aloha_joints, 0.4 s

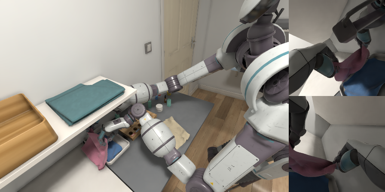R joints 71 13 -53 72 49 -27 -5, 908 162 138, 38 39 -84, 59 59 55, 0, tips 18 48 154, 31 60 154, 5 61 155. L joints 41 15 -30 108 -44 -92 62, 746 224 140, 38 39 -84, -59 -60 -54, 0, tips 22 -53 150, 29 -69 153, 6 -68 152. Torso joints 483. Base. Camera 352 606 755, 28 -78 -57, -96 -27 -9
[0.724, 0.257, -0.517, 1.892, -0.770, -1.608, 1.090, 0.00, 0.022, -0.053, 0.150, 0.029, -0.069, 0.153, 0.006, -0.068, 0.152, 1.247, 0.225, -0.933, 1.256, 0.859, -0.467, -0.087, 0.00, 0.018, 0.048, 0.154, 0.031, 0.060, 0.154, 0.005, 0.061, 0.155, 0.483, 0.000, 0.000, 0.000]

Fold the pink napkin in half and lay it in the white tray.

[0.716, 0.212, -0.512, 1.887, -0.743, -1.640, 1.074, 0.00, 0.023, -0.060, 0.148, 0.029, -0.061, 0.150, 0.006, -0.068, 0.153, 1.249, 0.258, -0.941, 1.282, 0.866, -0.553, -0.069, 0.00, 0.023, 0.068, 0.148, 0.029, 0.049, 0.149, 0.006, 0.055, 0.152, 0.483, 0.000, 0.000, 0.000]
